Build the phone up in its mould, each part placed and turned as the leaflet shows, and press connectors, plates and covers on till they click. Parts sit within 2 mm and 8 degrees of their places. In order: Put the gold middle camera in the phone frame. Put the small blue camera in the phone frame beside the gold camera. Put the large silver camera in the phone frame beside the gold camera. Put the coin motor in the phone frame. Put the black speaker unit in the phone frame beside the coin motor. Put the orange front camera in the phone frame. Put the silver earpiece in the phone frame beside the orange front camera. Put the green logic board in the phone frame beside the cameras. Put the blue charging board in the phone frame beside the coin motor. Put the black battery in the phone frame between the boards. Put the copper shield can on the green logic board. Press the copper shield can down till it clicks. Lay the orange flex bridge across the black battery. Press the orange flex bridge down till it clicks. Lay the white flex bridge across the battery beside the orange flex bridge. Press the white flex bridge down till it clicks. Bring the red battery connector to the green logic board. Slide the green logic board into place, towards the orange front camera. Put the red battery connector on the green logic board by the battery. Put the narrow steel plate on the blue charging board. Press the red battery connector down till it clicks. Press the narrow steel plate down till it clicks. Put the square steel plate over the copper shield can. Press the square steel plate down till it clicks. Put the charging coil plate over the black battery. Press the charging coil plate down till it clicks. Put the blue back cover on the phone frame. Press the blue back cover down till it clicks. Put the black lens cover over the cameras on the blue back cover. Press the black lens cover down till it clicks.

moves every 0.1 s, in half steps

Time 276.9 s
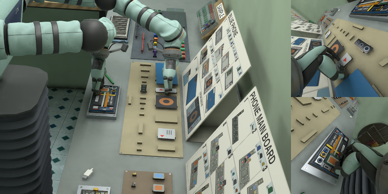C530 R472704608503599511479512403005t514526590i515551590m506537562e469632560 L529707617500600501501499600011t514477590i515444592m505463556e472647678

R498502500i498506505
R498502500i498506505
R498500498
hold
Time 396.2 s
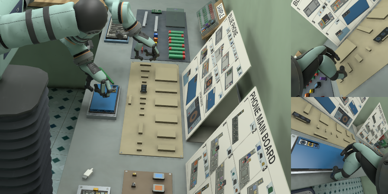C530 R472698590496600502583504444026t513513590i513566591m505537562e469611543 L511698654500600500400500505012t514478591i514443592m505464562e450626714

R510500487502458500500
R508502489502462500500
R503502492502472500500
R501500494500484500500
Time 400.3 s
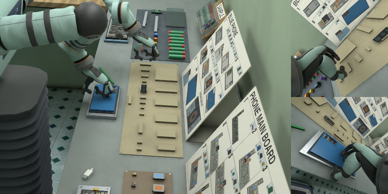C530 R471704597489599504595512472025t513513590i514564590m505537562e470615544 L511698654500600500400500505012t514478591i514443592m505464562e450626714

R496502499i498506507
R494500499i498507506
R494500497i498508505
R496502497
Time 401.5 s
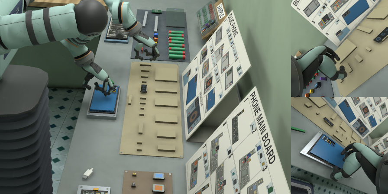C530 R470700597486599504595514472028t513513590i512570593m505537562e469612543 L511697654500600500400500505012t514478591i514443592m505464562e450626714

Ri501495497
hold
L498498498
Ri500499500
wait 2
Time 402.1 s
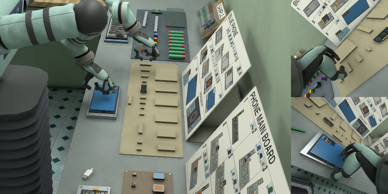C530 R470700597486599504595514472026t513513590i513566591m505537562e469612543 L511698654500600500400500505012t514478591i514443592m505464562e450626714

R507492483500498498500 L497490483
R517486460499498496500 L497486465
R529484434499498494500 L497488443
R540482415499496492500e487484417 L494492426
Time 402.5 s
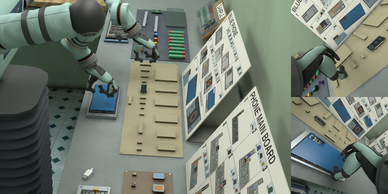C530 R476698587490599503596511474026t513513590i513566591m505537562e468609534 L511696645500600500400500505012t514478591i514443592m505464562e454627710

R546482402498494489500 L494500414e549512447
R551484397496496489500 L494508410
R546486402496496489500 L493512416
R538496415497496491500 L491522428
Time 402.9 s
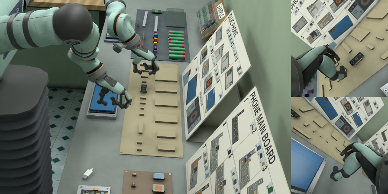C530 R486695568496600501597504477026t513513590i513566591m505537562e462605514 L510698628500600501400500505012t514478591i514443592m505464562e465630698

R528496440499498494500 L494520448
R518500462499498496500 L497518467
R509500483 L498508486
R501498496 L498500498
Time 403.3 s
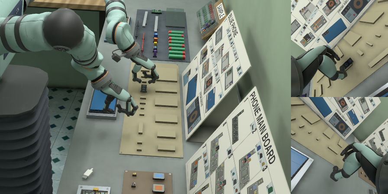C530 R491696558499600501598501479026t513513590i513566591m505537562e458605505 L510702620500600501400500505012t514478591i514443592m505464562e469634690

hold
hold
hold
hold
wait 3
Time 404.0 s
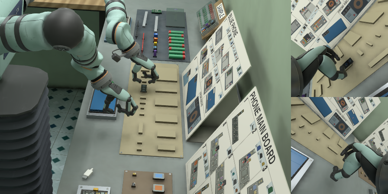C530 R491695558499600500598501479026t513513590i513566591m505537562e458605505 L510702620500600500400500505012t514478591i514443592m505464562e469634690

L497508495
L495518493
L497518495
L498514498
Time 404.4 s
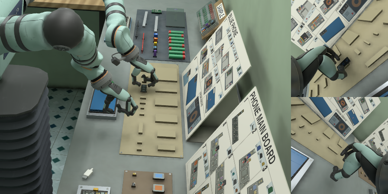C530 R491695558499600500598501479026t513513590i513566591m505537562e458605505 L510705619500600500400500505012t514478591i514443592m505464562e469637689

L498508500
L498502500
hold
hold
Lt501497500i500503500
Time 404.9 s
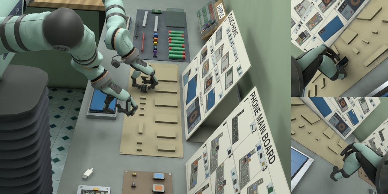C530 R491695558499600500598501479026t513513590i513566591m505537562e458605505 L510707619500600500400500505012t514478591i514443592m505464562e469638689

Lt501495500i501505500
Li501505500
Li500505500
Lt500502499i500501499
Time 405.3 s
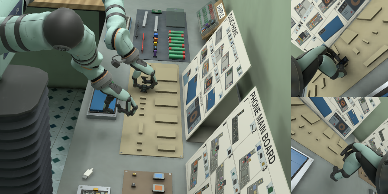C530 R491695558499600500598501479026t513513590i513566591m505537562e458605505 L510707619500600500400500505006t515474591i515447592m505464562e469638689

Lt500500498i500503498m500500499
Lt500498498i501504498m500500497
hold
Lt501495498i501505498m500500497
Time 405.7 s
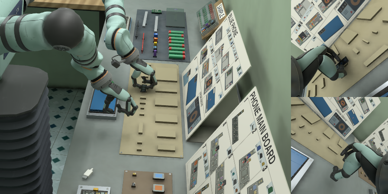C530 R491695558499600500598501479026t513513590i513566591m505537562e458605505 L510707619500600500400500505007t515475590i515448592m505463560e469638689

Lm500500497
Lt500495498
Lm500500497
L498494502
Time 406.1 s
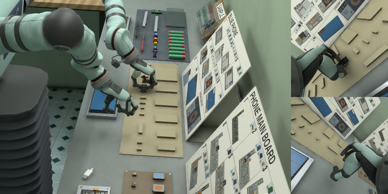C530 R491695558499600500598501479026t513513590i513566591m505537562e458605505 L510707619500600500400500505007t515475590i515448592m505463556e469638689

L498490502
L498484500m500500498
L494478497
L481480493
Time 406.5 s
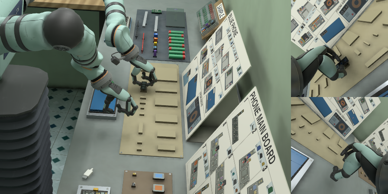C530 R491695558499600500598501479026t513513590i513566591m505537562e458605505 L509704619500600500400500505007t514475590i515448592m505463554e469636689

L463484488m500499499e503488494
L442484481500498500500e506488487
L422484471e509494479
L416488468500500502500e512496474
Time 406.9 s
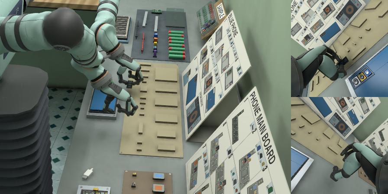C530 R491695558499600500598501479026t513513590i513566591m505537562e458605506 L495701614500600500400500504007t514475590i515448592m505462553e471634687

L422490471
R498496500 L441494478
L461496488
L481498495
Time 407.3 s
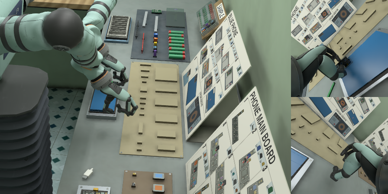C530 R491695558499600500598501479026t513513590i513566591m505537562e458605505 L484700610500600500400500504007t514475590i515448592m505462553e473633682

hold
hold
hold
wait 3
L496504497496494501500
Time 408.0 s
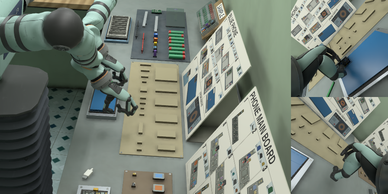C530 R491695558499600500598501479026t513513590i513566591m505537562e458605505 L484700610500600500400500504007t514475590i515448592m505462553e473633681

L496510497493488505500
L498508500495492503500
L498506500
L498504500
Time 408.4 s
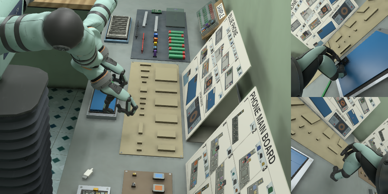C530 R491695558499600500598501479026t513513590i513566591m505537562e458605505 L484703609498600496400497499007t514475590i515448592m505462553e473636681

hold
hold
Lt501496499i501504499
Lt500499500i500501500
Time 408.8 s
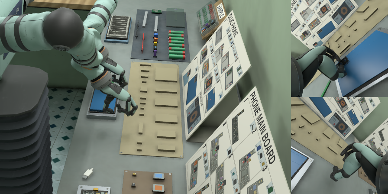C530 R491695558499600500598501479026t513513590i513566591m505537562e458605505 L484703609498600496400498499007t514475590i515448592m505462553e473636681

Lt500501500i500499500
Lt500502500
Lt500502500i500497500
Lt500501500i499497500m500501504
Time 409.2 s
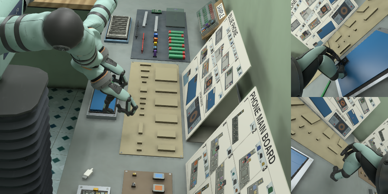C530 R491695558499600500598501479026t513513590i513566591m505537562e458605505 L484703609498600496400498499009t514477591i515447592m505462553e473636681

Li499497500m500501506
Lm500501506
Lm500500505
hold
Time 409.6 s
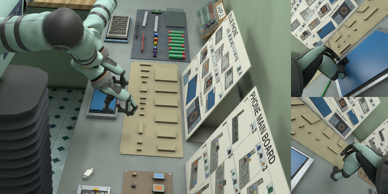C530 R491695558499600500598501479026t513513590i513566591m505537562e458605505 L484703609498600496400498499010t514477591i514444592m505464559e473636681

Lm500500502
hold
L498494502m500500501
L498490502
L498486500504506503500
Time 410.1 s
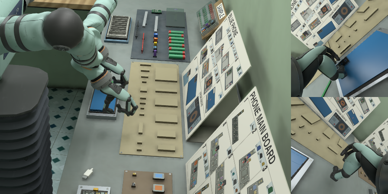C530 R491695558499600500598501479026t513513590i513566591m505537562e458605505 L484702609498600496400498499011t514477591i514444592m505464562e473635681

L498486498507510505500
L498490498506508503500
hold
hold
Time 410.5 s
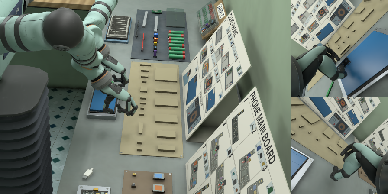C530 R491695558499600500598501479026t513513590i513566591m505537562e458605505 L484701609495600500400495504011t514477591i514444592m505464562e473633681

hold
hold
hold
L498498502
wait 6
L480500489500500510500
L465502478501500518500
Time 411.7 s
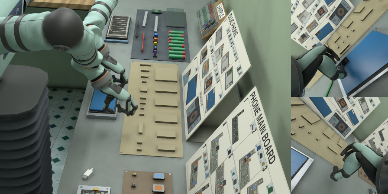C530 R491695558499600500598501479026t513513590i513566591m505537562e458605505 L482701608492600500400492504011t514477591i514444592m505464562e473633680

L476502484502500514500
L491502494
L496502499
L498502502
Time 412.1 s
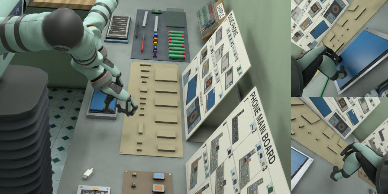C530 R491695558499600500598501479026t513513590i513566591m505537562e458605505 L479702606486599501401486504011t514477591i514444592m505464562e474634677

L498500502500502500500
L496500501500504500500
L496500501500504500500
L496500501500504500500
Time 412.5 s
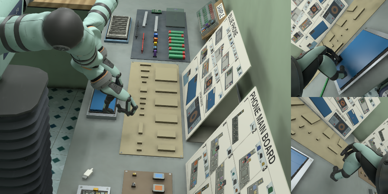C530 R491695558499600500598501479026t513513590i513566591m505537562e458605505 L479702606486599501401486506010t514477591i514444591m505464562e474634678

L498500500500504500500
L498498500
hold
L498494502
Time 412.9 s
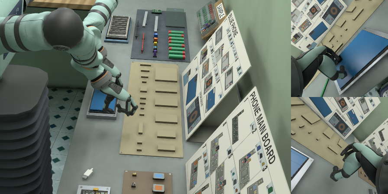C530 R491695558499600500598501479026t513513590i513566591m505537562e458605505 L479702606486599502401486508010t514477591i514444591m505464562e474634678

L498492502
L498490500
hold
hold
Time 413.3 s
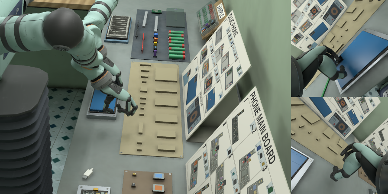C530 R491695558499600500598501479026t513513590i513566591m505537562e458605505 L479701606486599502401486508011t514477591i514444592m505464562e474633678

hold
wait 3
L499498516498496500500
L502500529498492500500
L500502522500494500500
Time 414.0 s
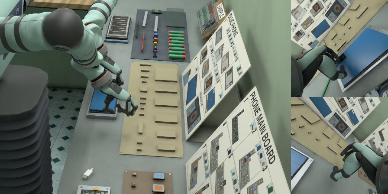C530 R491695558499600500598501479026t513513590i513566591m505537562e458605505 L479702610486599500401486505011t514477591i514444592m505464562e473633681

L499504508
hold
L498500500
L496500499
L496500499
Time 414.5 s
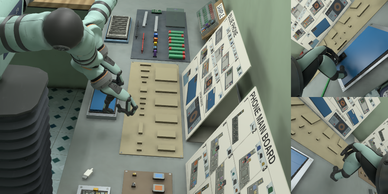C530 R491695558499600500598501479026t513513590i513566591m505537562e458605505 L480702610486599501401486504010t514477591i514444591m505464562e473634682

L498504500
L498508500
L496510499
L496512499
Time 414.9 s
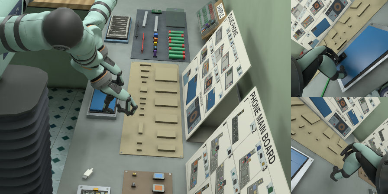C530 R490695558500600500598501479026t513513590i513566591m505537562e458605505 L480703610486599500401486504010t514477591i515445590m505464562e473634682

L496514499
L494516499i499498503
Li499497504
Li499497505
Li499496506
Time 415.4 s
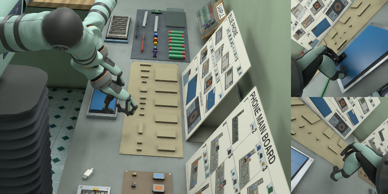C530 R490695558499600500598501479026t513513590i513566591m505537562e458605505 L480703610488599500401488504009t514477590i515446589m505464562e473635682

hold
Li498495507
L492510499i498494507
L492506499
L494504499i498494506
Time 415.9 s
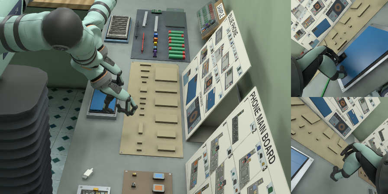C530 R490695558499600500598501479026t513513590i513566591m505537562e458605505 L480703610487599500401487504010t514477590i514445592m505464562e473634682

L494502499i499494505
L496502499i499494504
L498502500i499494503
L500502500
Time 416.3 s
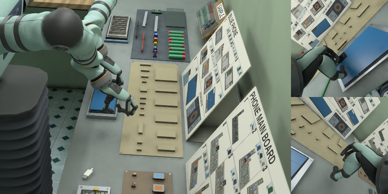C530 R490695558499600500598501479026t513513590i513566591m505537562e458605505 L480702610486599500401486504010t514477590i514444593m505464562e473634682

L500500500i499494502
L500496500
L500494500i499495501
L500488500
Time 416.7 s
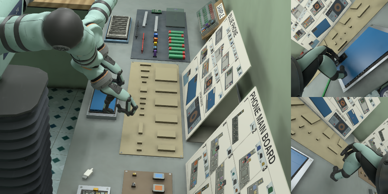C530 R491695558499600500598501479026t513513590i513566591m505537562e458605505 L480701610486599501401486504012t514477590i513440594m505464562e473633682

L498484500i500498499
Li501503498
Li501504498
Li501504498
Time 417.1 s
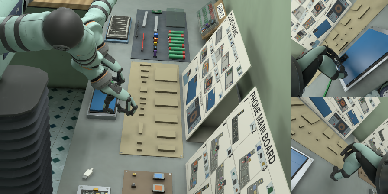C530 R490695558500600500598501479026t513513590i513566591m505537562e458604505 L480700610486599501401486504011t515477590i514442593m505464562e473632682

hold
hold
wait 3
L506492511500500498500
L516490525499500494500
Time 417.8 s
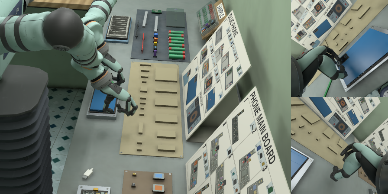C530 R491695558499600500598501479026t513513590i513566591m505537562e458605505 L481699611486599501401486504011t515477591i515444592m505464562e472632683

L528490541499500492500
L540490555500500488500
L541490557500500486500
L538494555500500488500
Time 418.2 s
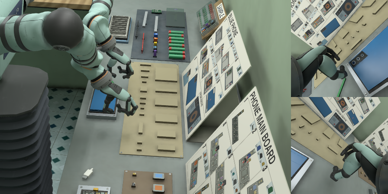C530 R491695558499600500598501479026t513513590i513566591m505537562e458605505 L488698620493600500400493504011t515477591i515444592m505464562e467631694

L528496541500500490500
L516498525
L508498511501500496500
hold
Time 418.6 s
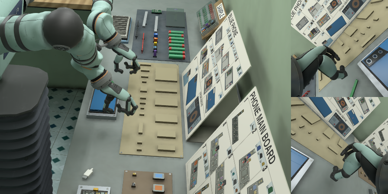C530 R491695558499600500598501479026t513513590i513566591m505537562e458605505 L494698628499600500400499505011t515477591i515444592m505464562e463631700

hold
hold
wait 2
L496498497
hold
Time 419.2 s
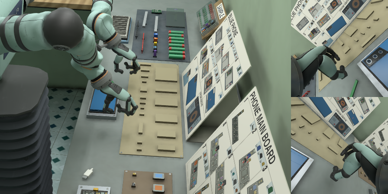C530 R491695558499600500598501479026t513513590i513566591m505537562e458605505 L494698628500600500400500504011t515477591i515444592m505464562e463631700

hold
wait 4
R492496513 L500494502t499507500i499494500
R485494528500498500500 L499492506t498512501i498488500
R478494549500494498500 L498488510t498515504i498484504
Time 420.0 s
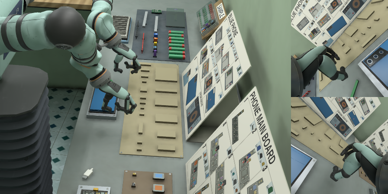C530 R489695561499600500598501479026t513513590i513566591m505537562e459604508 L494697628500600500400500504019t514483591i514438592m505464562e463631701

R471496564500492498500 L498486514t499516509i499483511
R469500566498492500500 L497484516t500516512i500482512
R470502562500492500500 L497484516t502517508
R476502547500494500500 L499484516i500494502
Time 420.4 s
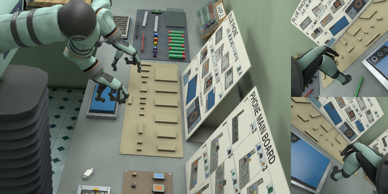C530 R483695575500600500599500485026t513513590i513566591m505537562e465605521 L494695632500600500400500504051t513504603i513415604m505464562e460629704

R485502528500496500500 L500482514t500506500i501496499
R492502513 L498482514t498503500i500497499
R496500501 L498484514
L499486516500498500500
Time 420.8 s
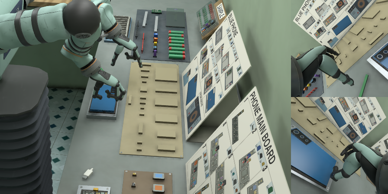C530 R481696579500600499599500487026t513513590i513566591m505537562e466606525 L494692635500600500400500505060t512510603i513411604m505464562e457626707

L497486516
L497486516
L497486516t501500500
L497486516
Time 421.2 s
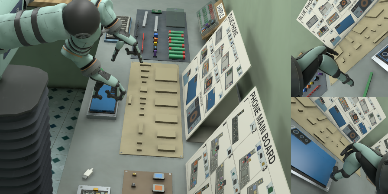C530 R481696579500600500599500487026t513513590i513566591m505537562e466606525 L494689639500600500400500504060t512510603i513411604m505464562e454624710

L498486514
L500486514
L500488512
L499492508
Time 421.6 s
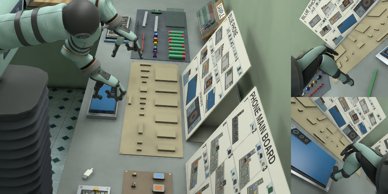C530 R481696579500600500599500487026t513513590i513566591m505537562e466606525 L494687643500600500400500504060t513510603i513411604m505464562e451622713

L497494504
L498496502
hold
hold
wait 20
